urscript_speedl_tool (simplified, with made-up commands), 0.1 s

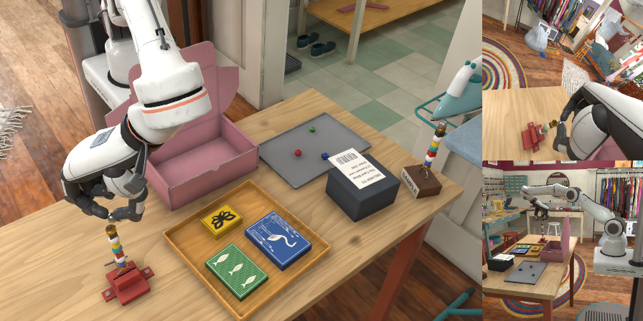R -221 586 486, 1 100 1, -97 1 23, 0, tips 25 49 154, 26 79 157, 9 63 93, -14 59 83, -31 58 75. Base. Camera 782, 0 68 73, 100 0 0

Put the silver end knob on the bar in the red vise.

speedl(in_tool([0.013, 0.004, -0.002, 0.00, 0.00, 0.00]), a=5)
rq_move(255)
set_thumb([0.000, 0.000, 0.000])
set_index([0.000, 0.000, 0.000])
set_middle([0.000, 0.000, 0.000])
set_ring([0.000, 0.000, 0.000])
set_little([0.000, 0.000, 0.000])
set_base([0.000, 0.000, 0.00])
